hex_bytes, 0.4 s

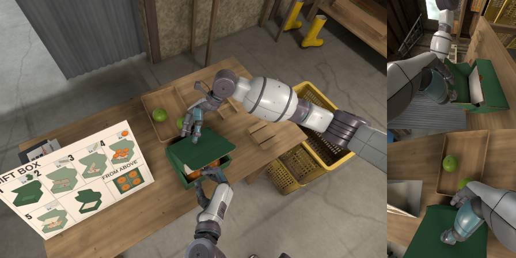R 24 807 420, -25 54 -81, -35 73 59, 85, tips 21 5 153, 30 111 155, 6 110 154. L 65 715 211, -40 58 71, -71 30 -64, 17, tips 22 -39 153, 30 -76 155, 6 -77 154. Base. Camera 910, 4 87 49, 100 -5 0

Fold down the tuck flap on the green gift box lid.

8008008008008008004768008008008008008008008008007DB6A669E7D17FB47DFC58017C37FF800868802800857801800800800
